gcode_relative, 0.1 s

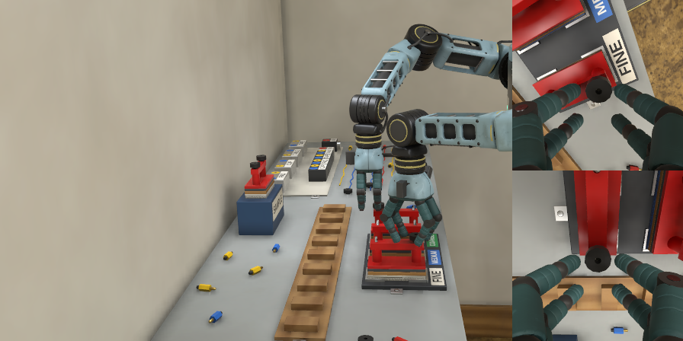R 453 99 106, 0 0 -100, 1 100 0, 34, tips 18 -25 131, 19 25 131, -19 24 131, -19 -24 131. L 363 337 105, -1 0 -100, -90 44 0, 33, tips 19 24 131, 19 -25 131, -19 -24 131, -19 23 131. Base. Camera 393 1740 596, 19 -95 -24, -98 -18 -6

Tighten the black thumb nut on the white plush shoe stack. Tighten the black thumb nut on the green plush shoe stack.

T1 G91 G1 X-1.4 Y4.0 Z0.2 A0.0 B0.0 C12.2 S33.9
T2 G91 G1 X-4.2 Y0.2 Z0.1 A0.0 B0.0 C11.9 S33.0
